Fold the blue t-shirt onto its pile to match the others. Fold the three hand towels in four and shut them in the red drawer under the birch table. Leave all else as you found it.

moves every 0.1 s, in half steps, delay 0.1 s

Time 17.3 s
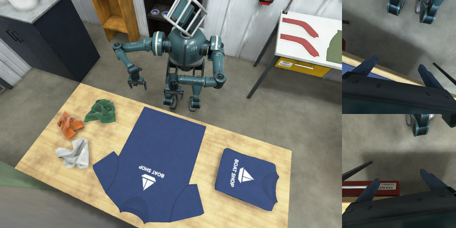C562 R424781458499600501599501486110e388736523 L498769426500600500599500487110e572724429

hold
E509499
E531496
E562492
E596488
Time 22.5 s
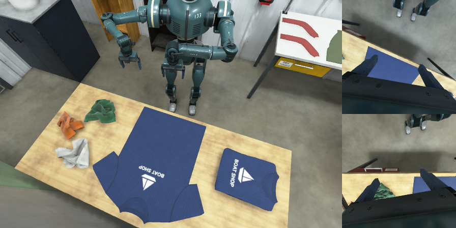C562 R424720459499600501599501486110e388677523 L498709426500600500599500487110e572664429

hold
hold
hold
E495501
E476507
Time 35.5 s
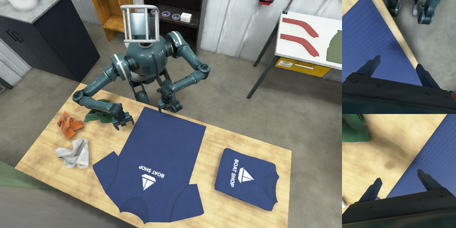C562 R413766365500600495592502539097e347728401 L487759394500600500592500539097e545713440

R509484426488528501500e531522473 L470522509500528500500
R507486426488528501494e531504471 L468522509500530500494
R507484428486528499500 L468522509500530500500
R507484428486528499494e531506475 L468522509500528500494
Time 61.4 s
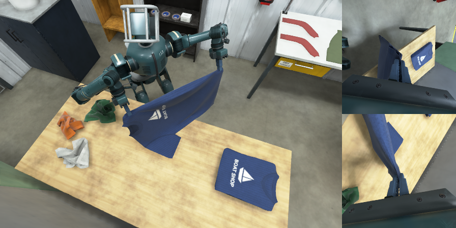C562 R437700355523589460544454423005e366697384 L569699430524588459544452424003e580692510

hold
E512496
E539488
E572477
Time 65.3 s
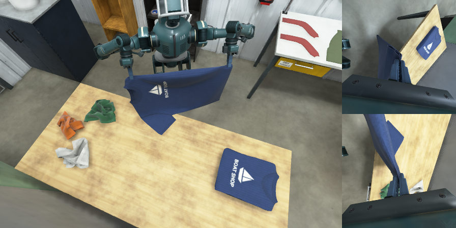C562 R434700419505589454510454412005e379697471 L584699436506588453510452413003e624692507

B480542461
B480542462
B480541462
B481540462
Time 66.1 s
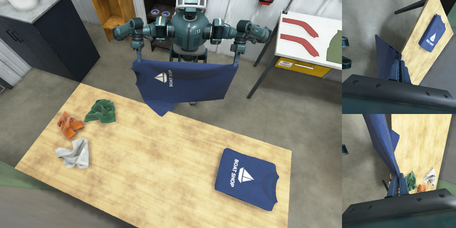C562 R443700454495589454490454412005e401697517 L594699437495588453491452413003e648692497

B483535467
B484534468
B485532470
B485530472
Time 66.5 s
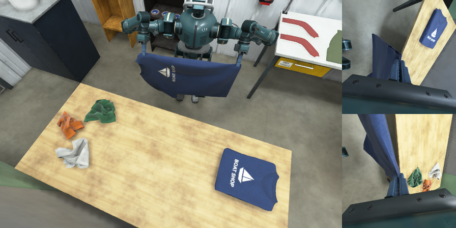C562 R449700468490589455482454413005e414697536 L598699437491588453482452414003e658692491

B486528474
B487526476
B488525477
B489522479
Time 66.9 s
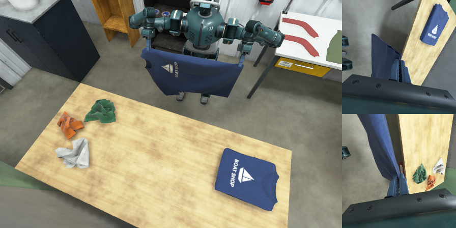C562 R456700479487589456475454415005e426697549 L601699436487588454476452415003e665692486

B490519482
B492517484
B493515486
B494512489
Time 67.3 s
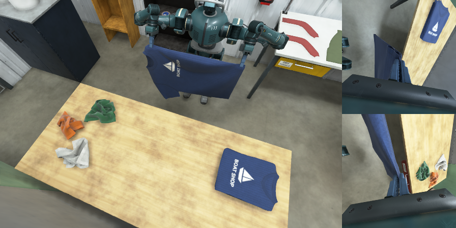C562 R460700486485589456471454416005e434697558 L603699436485588455471452417003e670692481

B495509492
B497506494
B498503496
hold
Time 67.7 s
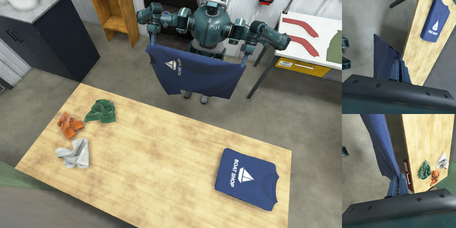C562 R462700489484589457469454417005e439697563 L604699436484588455470452418003e672692479

hold
hold
hold
hold
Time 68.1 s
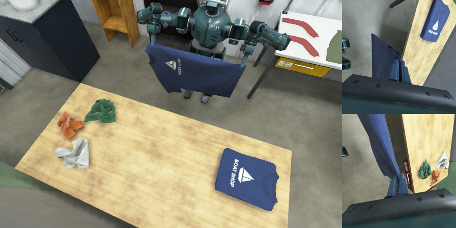C562 R462700490484589457469454417005e439697563 L604699436484588455469452418003e672692479

hold
hold
hold
hold
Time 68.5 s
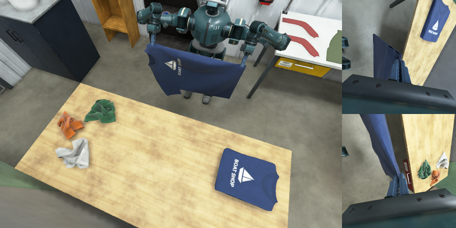C562 R462700490484589457469454417005e439697563 L604699436484588455469452418003e672692479

R500508500 L500510500
R500520500502500499500 L500520500502500499500
R497534499504500499500 L500534500506500498500
R497544497506500498500 L499544498507500497500
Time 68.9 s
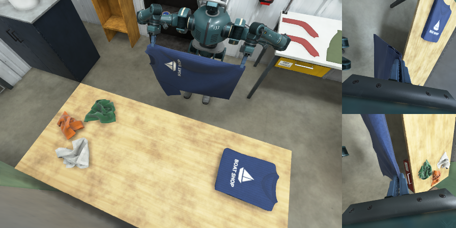C562 R462703490484589458469455417005e439698564 L604702436484588456469453417003e673693479

R497554497507500497500 L501556497507500497500
R497560497507500497500 L501562497507500497500
R497562497507500497500 L501564497507500497500
R497564497507500497500 L499564498507500497500
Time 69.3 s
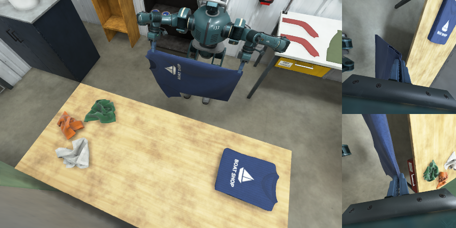C562 R461715489485591462468459414005e438702565 L603714435486591461468459415003e674697479

R497564497507498497500 L499564498507500497500
R497562497507498497500 L501564497509500496500
R497564497507500497500 L501564497509500496500e505512502
R497564497507500495500 L501566497509500496500
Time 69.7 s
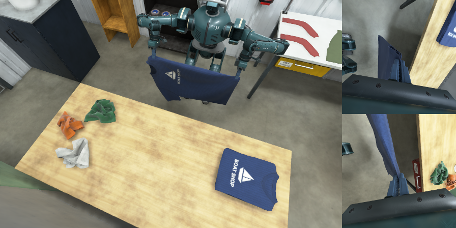C562 R461728488488594467468465412005e437707567 L603728435488594467468465412003e675701479

R495562498507500497500 L499564498507500497500
R495560498507500497500 L499562498507500497500
R497556497507500497500 L501558497507500497500
R497550499506500498500 L502550499507500497500
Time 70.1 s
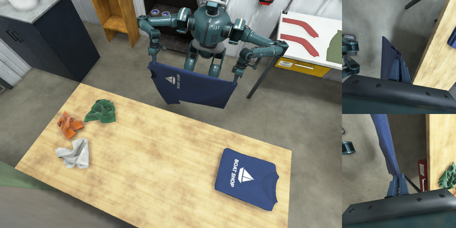C562 R460741487490596473467471410005e437711568 L603741434490596472467471410003e676704479

R499538498504500499500 L500538500
R498526501504500499500e499502498 L500526500504500499500
Re499498498 L500512500
R500502500
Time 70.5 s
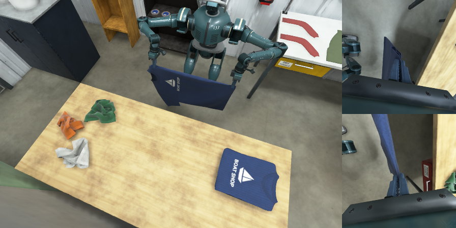C562 R459749487491597476467474409005e437713568 L603749434491597476467474409003e676707479

hold
hold
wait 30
B501500500
B506500500
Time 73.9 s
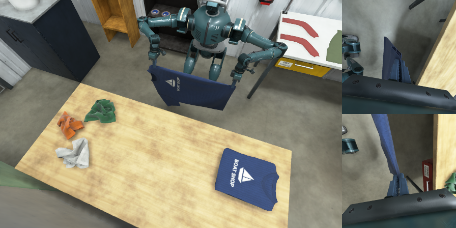C562 R459749487491597476467474409005e437713568 L603749434491597476467474409003e675707479

B514500500
B523500501
B531500501
B539499501
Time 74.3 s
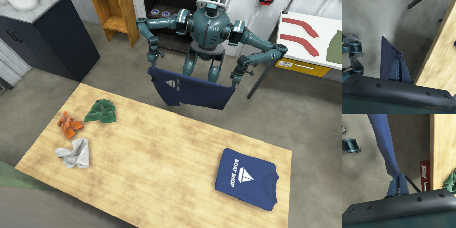C562 R457749480491597475467474409005e435713563 L601749428491597476467474409003e674707474

B546499500
B552499501
B557500501
B562500501
